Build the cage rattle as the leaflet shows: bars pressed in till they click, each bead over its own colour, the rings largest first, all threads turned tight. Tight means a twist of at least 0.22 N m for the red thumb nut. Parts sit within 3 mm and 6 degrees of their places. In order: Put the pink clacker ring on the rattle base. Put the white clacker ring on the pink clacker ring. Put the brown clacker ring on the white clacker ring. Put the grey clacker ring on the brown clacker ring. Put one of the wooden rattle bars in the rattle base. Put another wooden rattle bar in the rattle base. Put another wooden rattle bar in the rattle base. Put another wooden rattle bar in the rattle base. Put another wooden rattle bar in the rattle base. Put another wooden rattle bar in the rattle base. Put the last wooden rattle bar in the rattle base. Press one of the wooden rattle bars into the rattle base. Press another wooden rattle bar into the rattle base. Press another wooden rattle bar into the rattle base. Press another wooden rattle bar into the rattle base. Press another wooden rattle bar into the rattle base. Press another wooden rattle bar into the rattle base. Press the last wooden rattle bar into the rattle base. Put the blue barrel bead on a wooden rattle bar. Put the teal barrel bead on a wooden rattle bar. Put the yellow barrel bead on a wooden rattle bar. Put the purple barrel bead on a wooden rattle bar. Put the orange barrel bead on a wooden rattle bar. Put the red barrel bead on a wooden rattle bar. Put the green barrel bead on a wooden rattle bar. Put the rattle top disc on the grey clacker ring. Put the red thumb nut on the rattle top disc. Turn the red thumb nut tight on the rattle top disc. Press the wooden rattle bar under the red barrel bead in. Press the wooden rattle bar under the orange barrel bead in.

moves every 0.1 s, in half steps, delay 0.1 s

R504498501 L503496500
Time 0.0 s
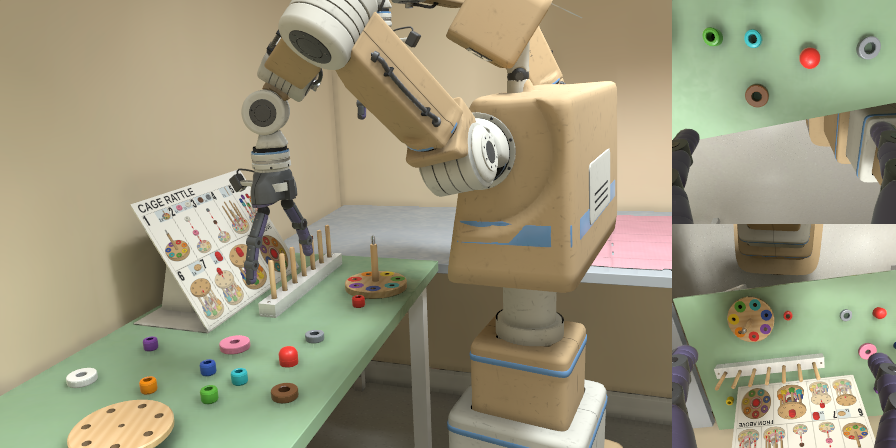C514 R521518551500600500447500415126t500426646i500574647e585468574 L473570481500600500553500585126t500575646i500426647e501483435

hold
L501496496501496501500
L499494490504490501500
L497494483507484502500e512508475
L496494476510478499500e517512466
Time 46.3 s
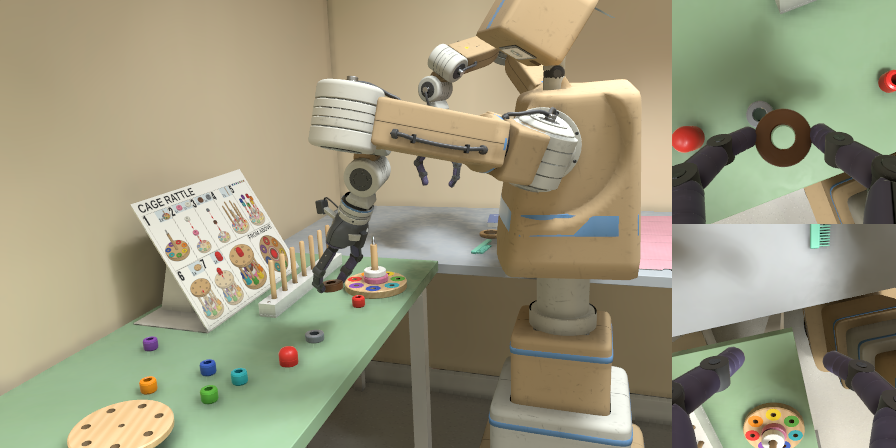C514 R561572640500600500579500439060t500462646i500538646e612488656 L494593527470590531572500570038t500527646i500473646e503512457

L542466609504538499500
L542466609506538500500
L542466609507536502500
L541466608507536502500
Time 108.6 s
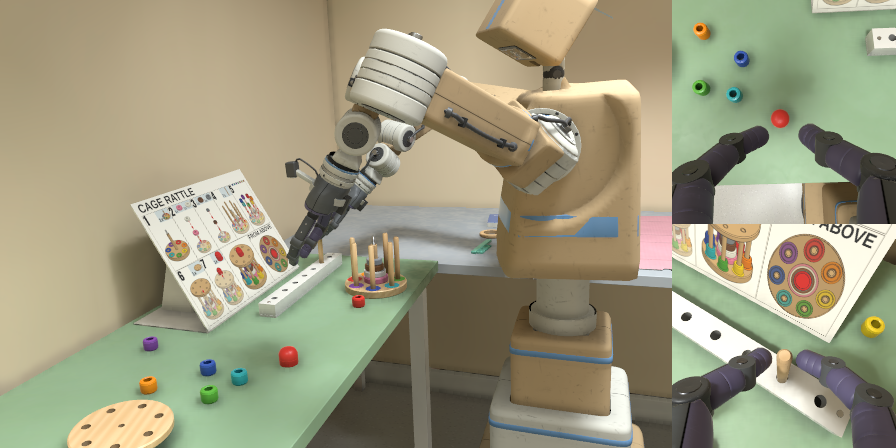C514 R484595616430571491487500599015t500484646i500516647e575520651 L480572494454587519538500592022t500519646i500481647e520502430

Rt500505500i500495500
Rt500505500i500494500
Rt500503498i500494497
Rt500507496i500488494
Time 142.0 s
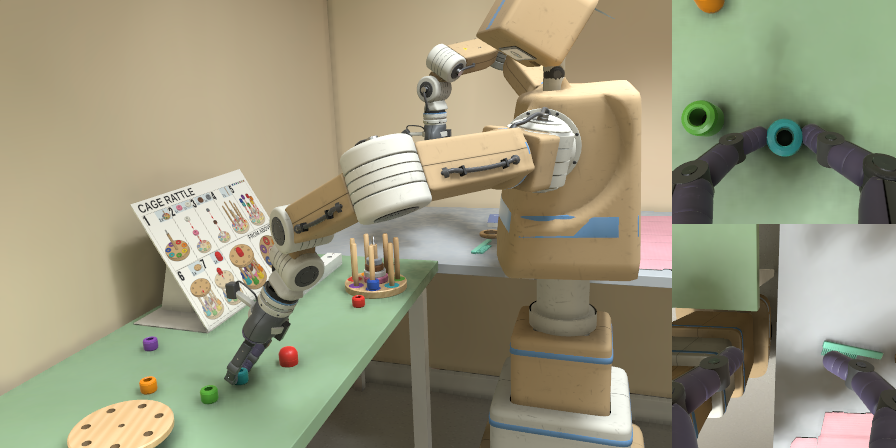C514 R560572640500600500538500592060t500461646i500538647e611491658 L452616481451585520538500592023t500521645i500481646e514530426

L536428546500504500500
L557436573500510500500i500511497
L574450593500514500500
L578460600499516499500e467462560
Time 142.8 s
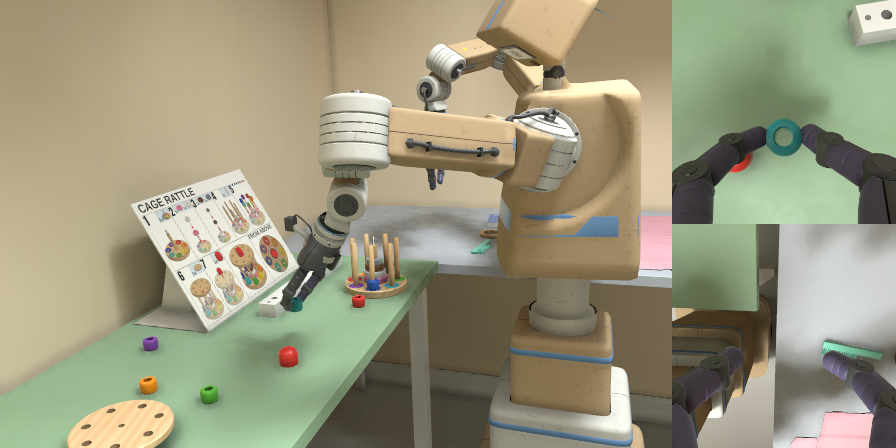C514 R560572640500600500538500592060t500461646i500538647e611491658 L479597516455585528553500585023t500520645i500481646e505516447

L581466600500514500500e487450619
L579466599501514499500
L578466597501514499500
L579466599500514500500
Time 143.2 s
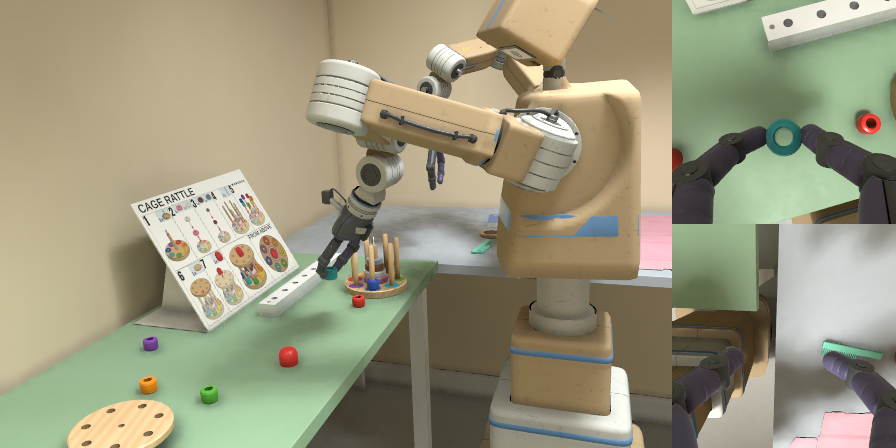C514 R560573640500600500538500592060t500461646i500538647e611491658 L495590537458585533561500579023t500520645i500481646e504506473

L578466597500514500500
L578464600501514499500e540470604
L576468599501516499500e545472593
L579472599500518500500e548482590
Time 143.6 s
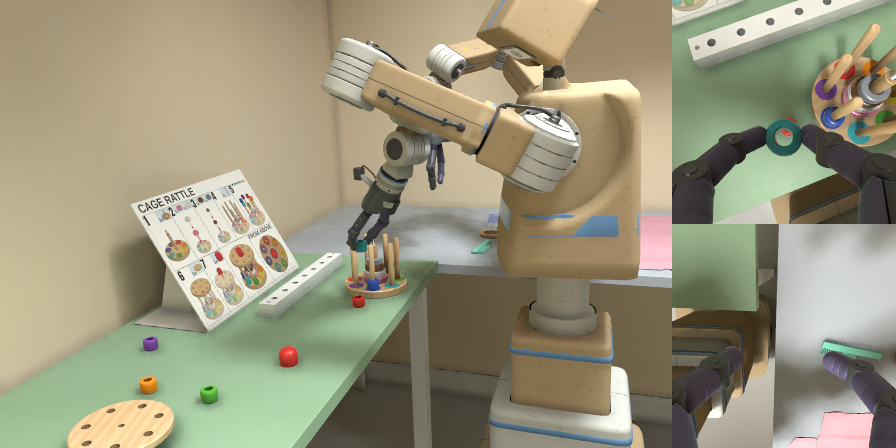C514 R560573640500600500538500592060t500461646i500538647e611491658 L511584559461585536569500572023t500520645i500481646e512499495

L572490589500516500500
L560514573501510499500
L539524546
L517514517
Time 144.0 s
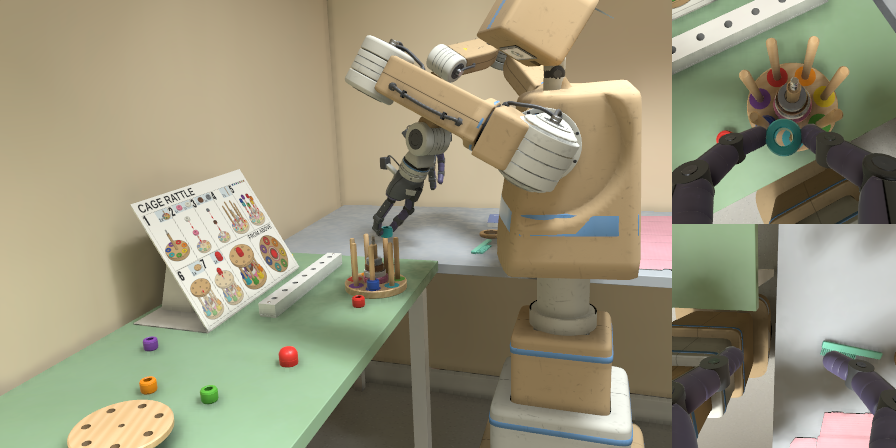C514 R561573641500600500538500592060t500461646i500538647e611491658 L524585574465585539574500567023t500520645i500481646e520501510

hold
L501496496
hold
L501502499
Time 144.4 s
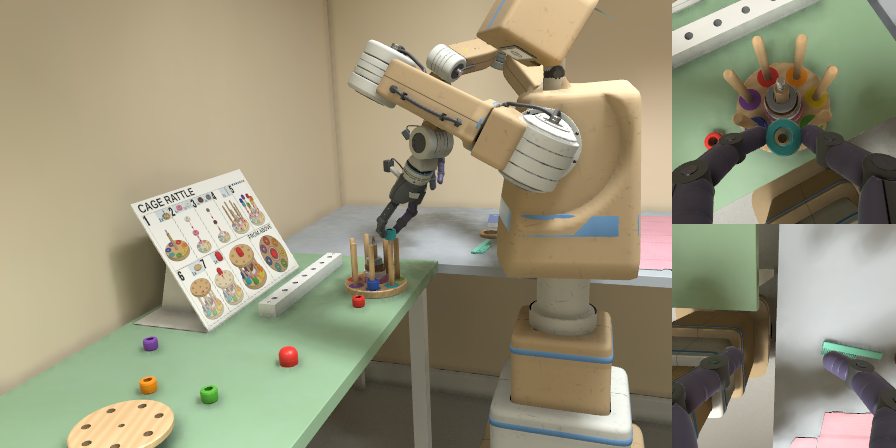C514 R560572640500600500538500592060t500461646i500538647e611491658 L524586575465585539574500567023t500520645i500481646e520501511

L500510497
L500514497
L500518497
L501528496
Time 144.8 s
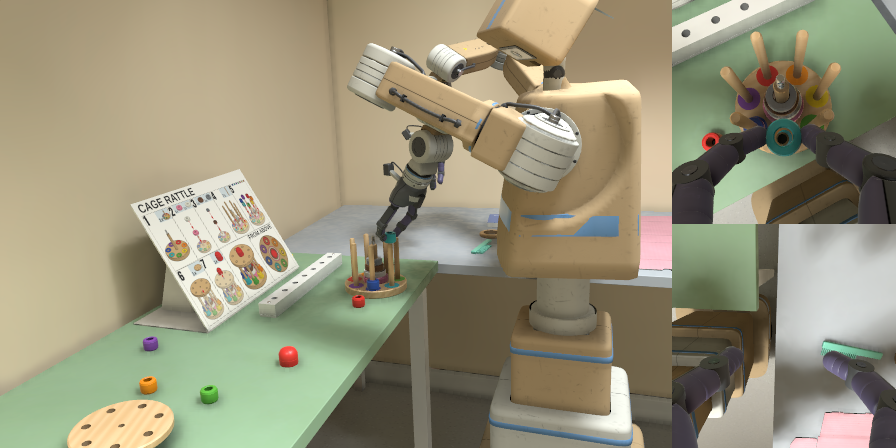C514 R560573640500600500538500592060t500461646i500538647e611491658 L524589575465585539574500567023t500520645i500481646e520503512

L501540496
L503550497
L501558499
L501560499
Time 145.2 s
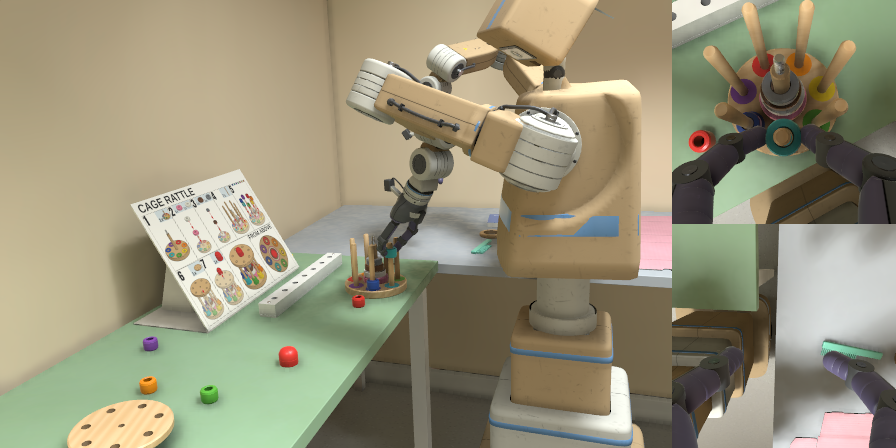C514 R560573640500600500538500592060t500461646i500538647e611491658 L524600575465585539574500567023t500520645i500481646e519511515

L503560497
L501552496
L500542497
L500528497t500496499i500506498
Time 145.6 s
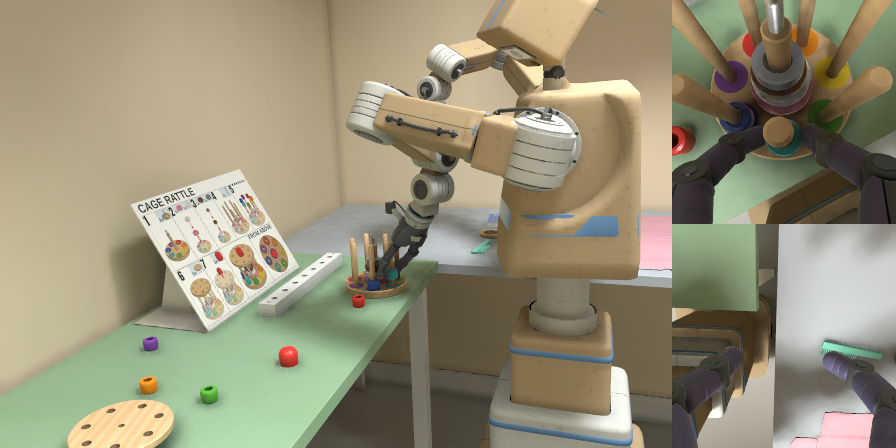C514 R560573640500600500538500592060t500461646i500538647e611491658 L524611575465585539574500567023t500520645i500481646e518519518

Lt500499500i500501500
L503500497t500502500i500498500
Lt500503500i500497500
hold
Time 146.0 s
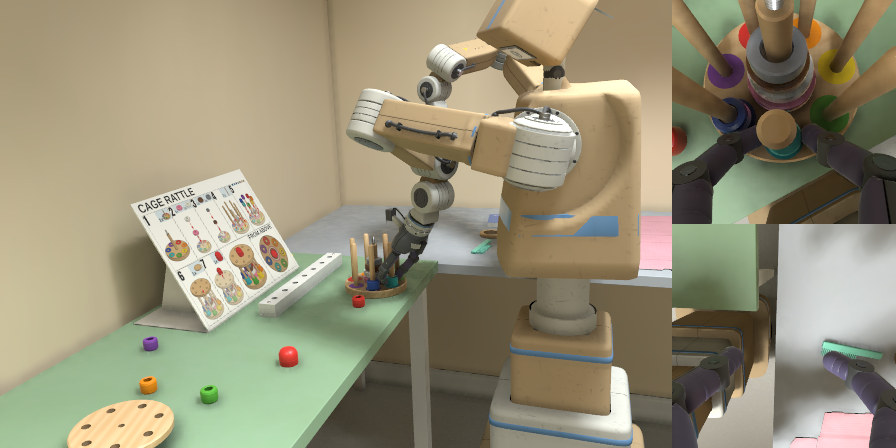C514 R560572640500600500538500592060t500461646i500538647e611491658 L524613575465585539574500567027t500522646i500478647e518521518

Li500498500
Lt500501500i500498500
Lt500501500
Lt500501500
Lt500501500
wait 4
L500498494
hold
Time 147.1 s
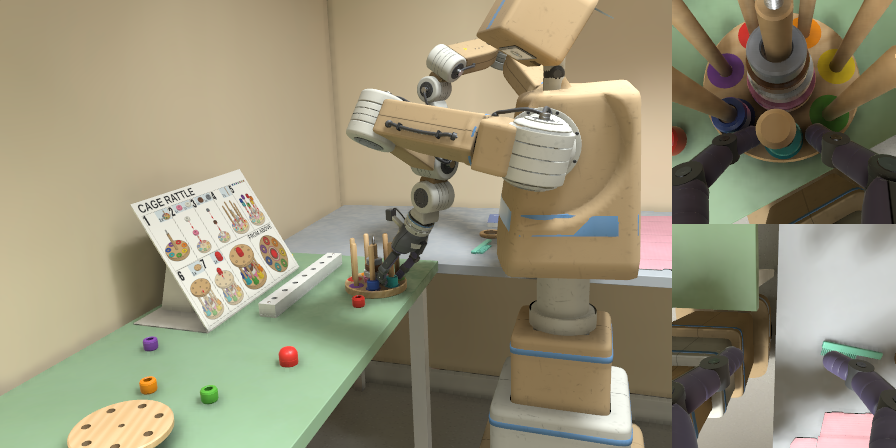C514 R560573640500600500538500592060t500461646i500538647e611491658 L524613575465585539574500567032t500525646i500476647e518521518

hold
hold
L501466496
L501432496
